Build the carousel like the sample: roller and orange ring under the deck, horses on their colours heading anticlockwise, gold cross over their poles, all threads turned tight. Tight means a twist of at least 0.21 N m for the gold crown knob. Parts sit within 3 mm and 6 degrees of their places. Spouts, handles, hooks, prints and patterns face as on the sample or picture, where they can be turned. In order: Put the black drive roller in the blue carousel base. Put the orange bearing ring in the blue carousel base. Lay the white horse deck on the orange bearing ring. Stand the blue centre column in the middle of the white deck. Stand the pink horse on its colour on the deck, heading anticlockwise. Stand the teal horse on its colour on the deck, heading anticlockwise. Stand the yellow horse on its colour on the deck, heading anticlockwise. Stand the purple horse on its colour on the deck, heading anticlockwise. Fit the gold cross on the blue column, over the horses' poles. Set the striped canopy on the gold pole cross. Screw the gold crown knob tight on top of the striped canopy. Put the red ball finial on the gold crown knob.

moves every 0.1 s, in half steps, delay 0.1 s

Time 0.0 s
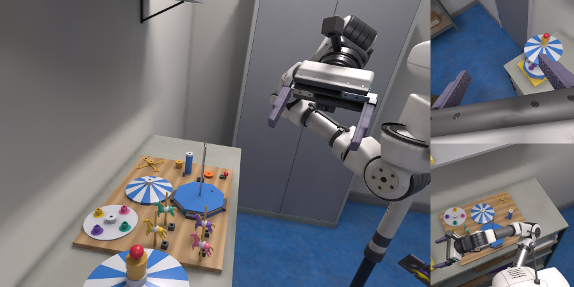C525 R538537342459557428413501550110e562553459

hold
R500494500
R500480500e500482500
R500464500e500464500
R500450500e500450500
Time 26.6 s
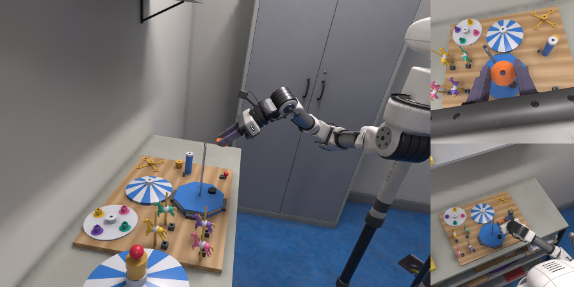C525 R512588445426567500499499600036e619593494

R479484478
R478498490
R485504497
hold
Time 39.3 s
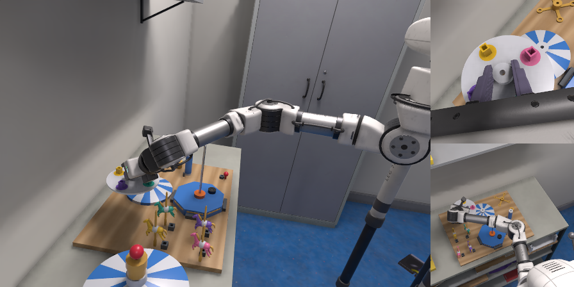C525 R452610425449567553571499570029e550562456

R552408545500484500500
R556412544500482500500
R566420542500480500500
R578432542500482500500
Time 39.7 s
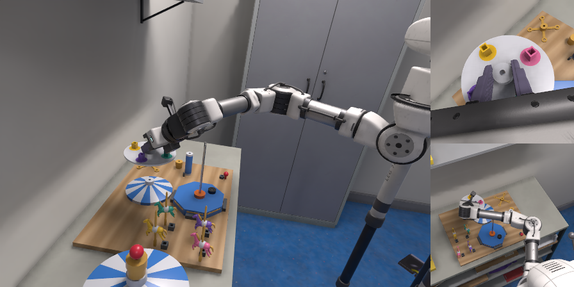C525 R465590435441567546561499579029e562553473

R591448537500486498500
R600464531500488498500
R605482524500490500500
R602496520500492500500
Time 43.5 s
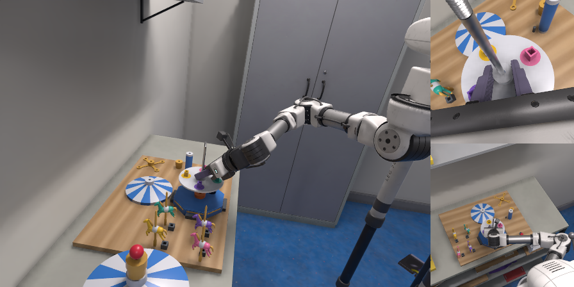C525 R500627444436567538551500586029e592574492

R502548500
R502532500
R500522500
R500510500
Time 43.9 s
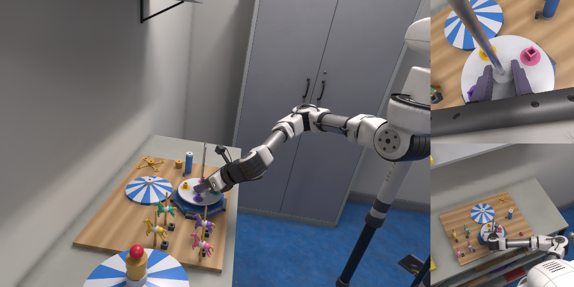C525 R500636444436567538551500586029e592578491

hold
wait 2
R500502500500500498514
hold
hold
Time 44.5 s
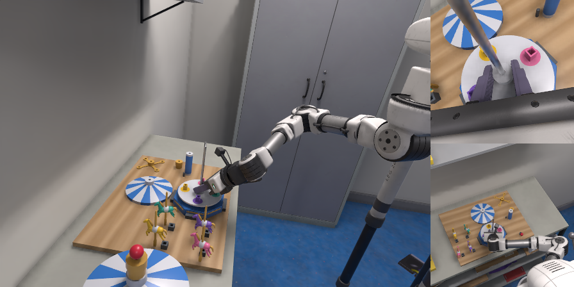C525 R500636444436567538551500586029e592578491

hold
hold
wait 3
R509488494
R518478490
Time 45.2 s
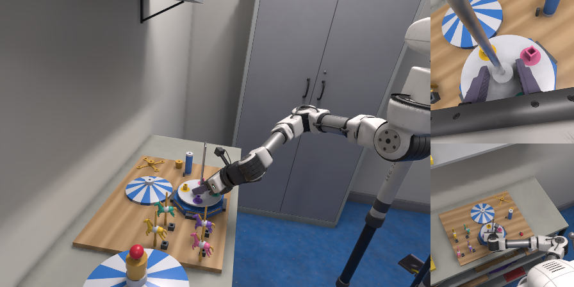C525 R501636444436567538551499586043e592578491

R529468490
R535464493
R549458502
R562454514
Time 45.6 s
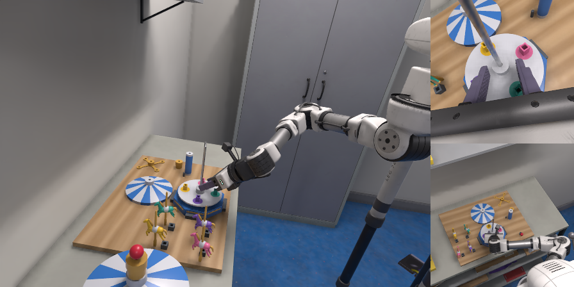C525 R510627443436567538551500586043e596575494

R564452532498500498500e571456531
R554454546497498496500e584450530
R529462564497498495500
R502472571496498493500
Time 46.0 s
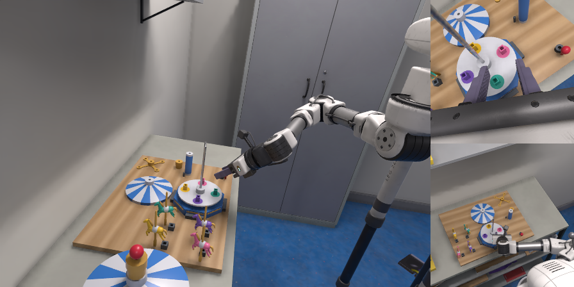C525 R518620451437569536550500587043e612566499

R469482580496498493500
R447490582496496493500
R434496580497496495500
R430500579497498495500e485484499
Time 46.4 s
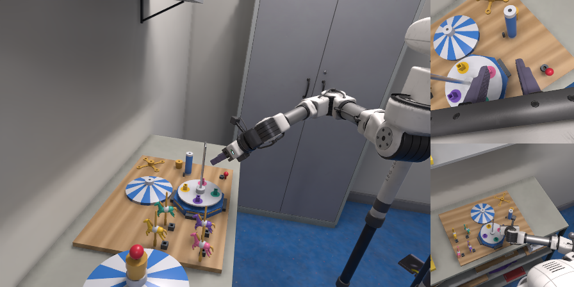C525 R509617467440573533548500588043e617561500

R429504575497498496500e475486497
R431508571
R440516559
R452520546500500500500
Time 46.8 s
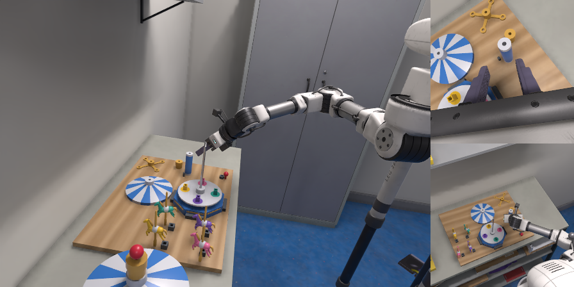C525 R496619482441574532547500588043e611560500

R469526529
R482524514
R493514504
hold
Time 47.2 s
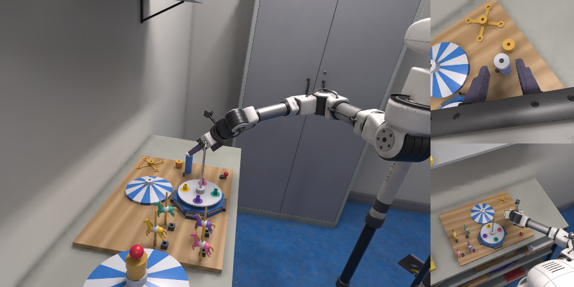C525 R491623486441575532547500588043e608563499

R500500500
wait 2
R491516504
R484530509
R478540511
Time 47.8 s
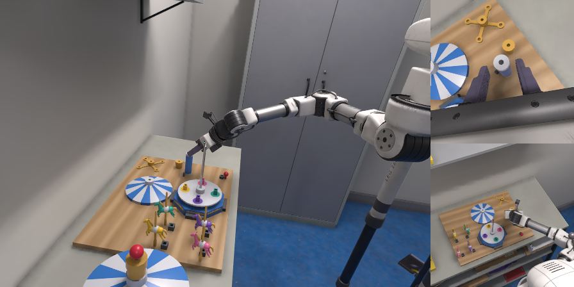C525 R489627487441575532548500588043e607565498

R478538511
R484530509
R489522506
R495510503
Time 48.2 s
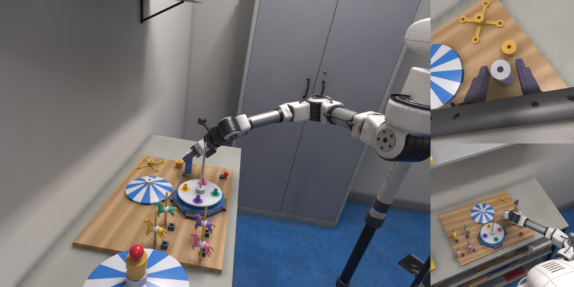C525 R486632488441575532548500588043e604569497

hold
hold
R500500500500500500480
hold
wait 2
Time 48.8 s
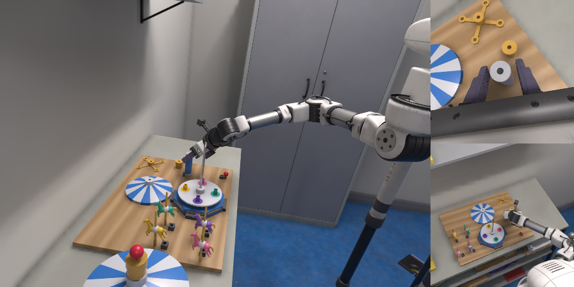C525 R486633488441574532547500588031e604569497

hold
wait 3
R500486500
R500470500e500476502
R502458498
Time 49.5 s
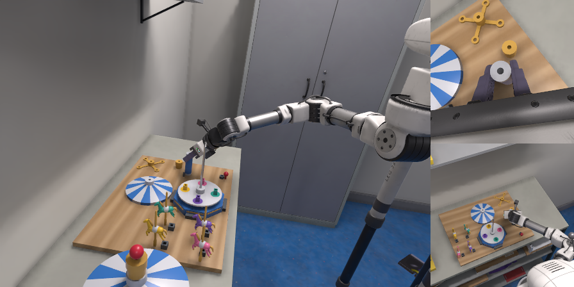C525 R486631488441574532547500588025e604567497

R503454493
R507448482
R509434472
R512420459
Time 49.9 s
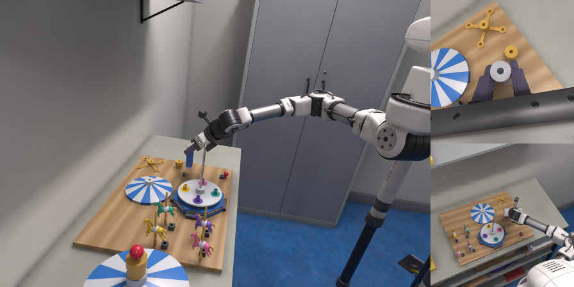C525 R487620485441575532547500588025e605561498

R516408448e498444498
R517404442e497438496
R518404439
R518406437
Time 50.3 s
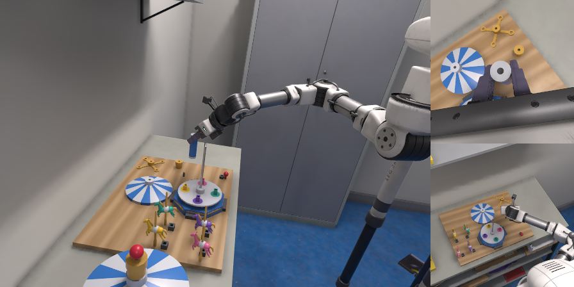C525 R490603476441574532547500588025e605550497

R520406435500502500500
R521410431
R522414428
R524424424
